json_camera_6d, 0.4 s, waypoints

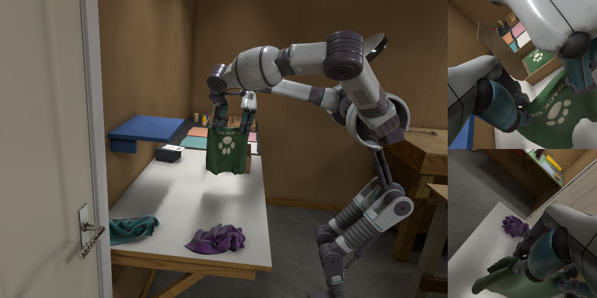R 93 -83 1363, -18 93 32, -7 31 -95, 2, tips 21 41 154, 32 63 155, 6 64 155. L -27 -93 1365, -18 93 32, -7 31 -95, 2, tips 22 -41 154, 33 -63 155, 6 -65 155. Base. Camera 1509, 7 -95 -32
{"right": {"position": [0.093, -0.083, 1.363], "rotation": [0.982, 0.190, -0.013, -0.073, 0.310, -0.948], "gripper": 0.002, "thumb": [0.021, 0.041, 0.154], "index": [0.032, 0.063, 0.155], "middle": [0.006, 0.064, 0.155]}, "left": {"position": [-0.027, -0.093, 1.365], "rotation": [0.982, 0.191, -0.006, -0.067, 0.315, -0.947], "gripper": 0.002, "thumb": [0.022, -0.041, 0.154], "index": [0.033, -0.063, 0.155], "middle": [0.006, -0.065, 0.155]}, "base": [0.000, 0.000, 0.000]}

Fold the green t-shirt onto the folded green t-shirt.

{"right": {"position": [0.093, -0.083, 1.363], "rotation": [0.982, 0.190, -0.013, -0.073, 0.310, -0.948], "gripper": 0.000, "thumb": [0.025, 0.075, 0.141], "index": [0.028, 0.042, 0.146], "middle": [0.007, 0.053, 0.149]}, "left": {"position": [-0.027, -0.093, 1.365], "rotation": [0.981, 0.191, -0.007, -0.068, 0.315, -0.947], "gripper": 0.000, "thumb": [0.025, -0.077, 0.140], "index": [0.028, -0.042, 0.146], "middle": [0.006, -0.055, 0.150]}, "base": [0.000, 0.000, 0.000]}
